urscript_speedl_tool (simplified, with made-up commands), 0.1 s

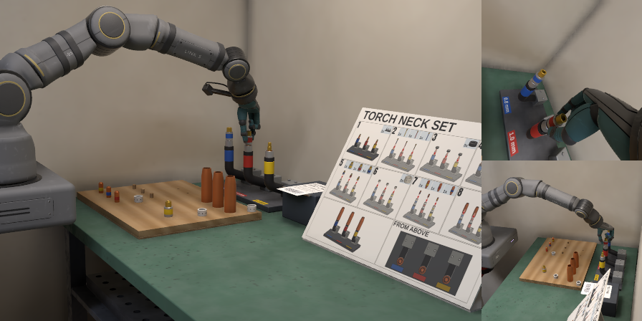R 23 234 1606, 0 100 2, 46 -2 89, 12, tips 13 22 104, 13 56 105, 6 37 59. Base. Camera 396, 0 18 98, 100 -1 0

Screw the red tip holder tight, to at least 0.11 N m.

speedl(in_tool([0.000, 0.000, 0.000, 0.00, 0.00, 0.00]), a=5)
rq_move(227)
set_thumb([-0.043, 0.030, 0.002])
set_index([0.044, -0.027, 0.002])
set_middle([0.000, 0.000, 0.000])
set_base([0.000, 0.000, 0.00])
